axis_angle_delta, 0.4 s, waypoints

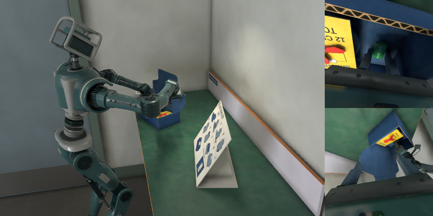R 497 -212 227, 38 59 -71, -85 53 -1, 91. L 544 76 24, 32 1 -95, 1 100 1, 33. Base. Camera -436 -1577 944, 49 77 -42, 83 -56 -6

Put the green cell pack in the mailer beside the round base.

right position: 8.7 1.3 0.9; rotation: -0.04 0.31 0.95 1.7; gripper: 5.5
left position: 0.1 -0.1 3.1; rotation: 0.24 0.97 -0.08 0.4; gripper: 4.0
base: 0.0 0.0 0.0
